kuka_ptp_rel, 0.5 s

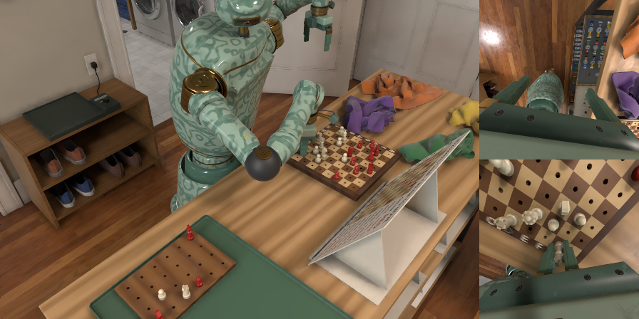R joints 95 31 -77 127 129 -127 109, 419 -94 813, 0 0 -100, 50 -86 0, 16. L joints 126 113 -70 140 -137 162 -158, 263 428 946, 0 0 -100, 89 -46 1, 110. Torso joints 152. Base. Camera 742 -1084 1630, -38 67 -64, 88 47 -3

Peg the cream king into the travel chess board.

R: PTP_REL {A1 -0.26, A2 0.06, A3 0.01, A4 -0.01, A5 -0.42, A6 0.14, A7 -0.19}
R: GRIP(31.4)
